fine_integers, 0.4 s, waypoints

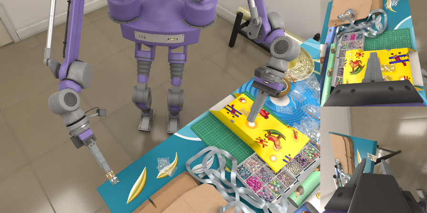R 688 -100 770, 46 49 -74, -51 -54 -67, 46. L 495 363 837, 57 -26 -78, -64 -74 -22, 0. Camera 1004 118 1537, -60 -7 -80, -11 99 0
68779,-10015,76973,-22600,9059,-3504,4636,49542,36292,83661,27141,-11275,10324,0

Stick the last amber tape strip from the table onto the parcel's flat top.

70097,-8567,74734,-22628,8957,-3463,4636,49544,36298,83655,27141,-11274,10323,0
